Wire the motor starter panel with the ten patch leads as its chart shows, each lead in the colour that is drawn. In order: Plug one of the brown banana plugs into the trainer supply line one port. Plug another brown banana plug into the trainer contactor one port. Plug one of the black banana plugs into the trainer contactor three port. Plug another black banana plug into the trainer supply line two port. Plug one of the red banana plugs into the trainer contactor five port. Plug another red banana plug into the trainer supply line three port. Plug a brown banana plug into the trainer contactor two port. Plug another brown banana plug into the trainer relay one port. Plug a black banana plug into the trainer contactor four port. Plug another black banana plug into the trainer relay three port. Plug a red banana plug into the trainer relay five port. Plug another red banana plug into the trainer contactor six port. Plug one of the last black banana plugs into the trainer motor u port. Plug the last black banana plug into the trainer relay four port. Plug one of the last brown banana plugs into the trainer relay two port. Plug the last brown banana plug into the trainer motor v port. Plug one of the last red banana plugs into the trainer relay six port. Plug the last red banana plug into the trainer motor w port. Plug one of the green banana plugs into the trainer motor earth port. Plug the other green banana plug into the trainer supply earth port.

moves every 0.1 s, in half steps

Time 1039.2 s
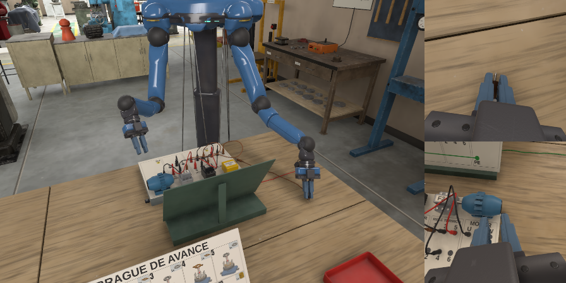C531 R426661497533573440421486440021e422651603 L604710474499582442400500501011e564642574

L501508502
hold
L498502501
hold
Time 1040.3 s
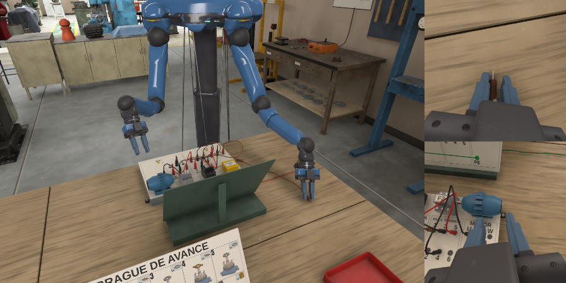C531 R426661497533573440421486440042e422651603 L604711474500582442400500501028e564642574

R501500502500500500540
R500500500500500500538
hold
hold
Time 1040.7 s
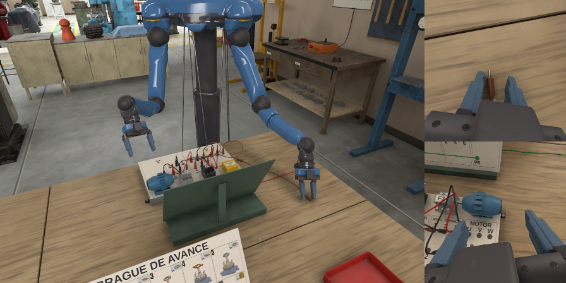C531 R426661497533573440421486440094e423651603 L604711474500582442400500501036e564642574

hold
hold
R507500510504490499500 L499488502
R523502529510472499500 L500466506501504496500
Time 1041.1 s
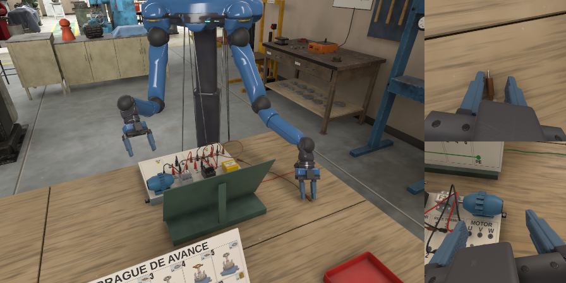C531 R427661497535574442423487437094e422651603 L604710474500582442400500501036e564642574

R533502542514456498500 L495460510504514484500
R537502550516448497500 L489472514508528471500
R535502550514450498500 L487488514512536461500
R529502542512458499500 L489498512514540456500
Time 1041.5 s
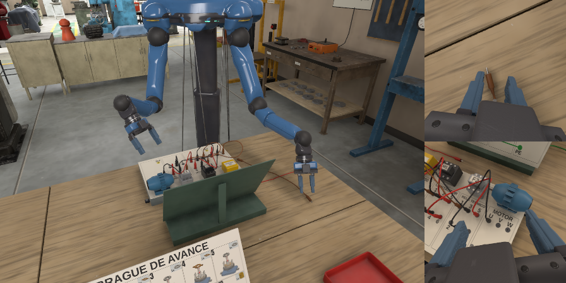C531 R434662508552578466450496414094e421648599 L602704477506584446404520520036e560646578

R520500527510470497500 L489504512514542454500
R510498512 L489504512514542456500
L491500511514540456500
L493498510516540456500
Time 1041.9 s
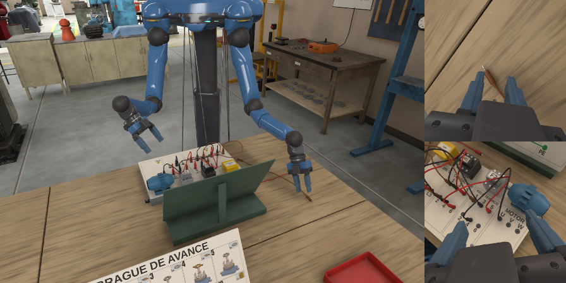C531 R437662511557579476462500408094e420647596 L600705479519586452428546552036e555648580

L493498510519542457500
L493496510519542457500
L493494510519540457500
L492490509519540457500
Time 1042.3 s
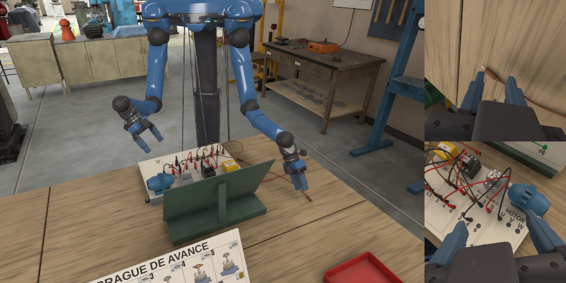C531 R437662511557579476462500408094e420647596 L598704482533583456466554577036e550650582

R501500502 L492490509521540458500
L491490511519540459500
L489490514519540457500
L489488512519540457500
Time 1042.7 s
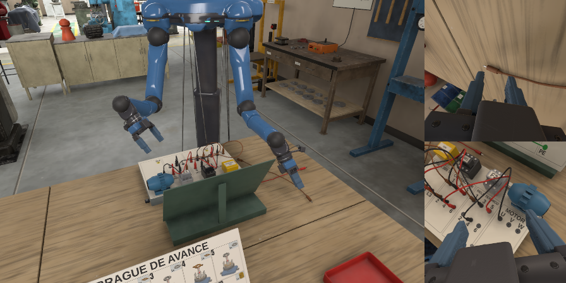C531 R437662511557579476462500408094e420647597 L596701484546577455510545589036e546652587

L490488509521540458500
L490488507523540458500
L492488507521536458500
L493492506520532461500
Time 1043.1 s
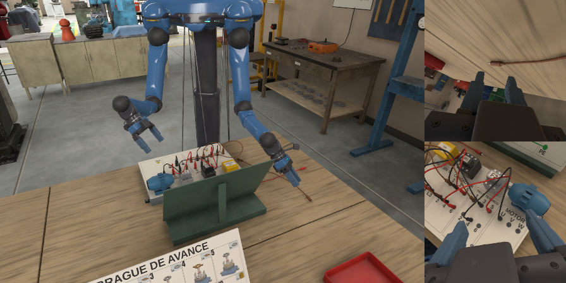C531 R437662511557579476462500408094e420647597 L594699486556568452548521585036e543654591

L497498503518526468500
L499506498514522475500
L499510498508514485500
L500506500
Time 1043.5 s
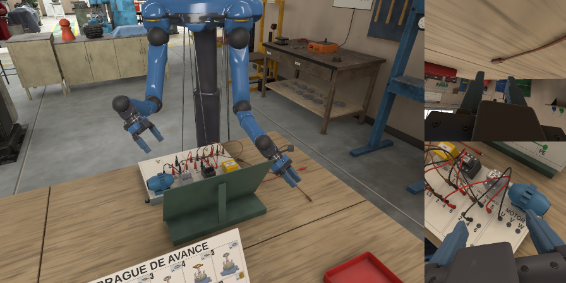C531 R437662511557579476462500408094e420647597 L593700486560562449564501577036e542655593

L500502500499500498500
hold
L500498500500500500500
hold
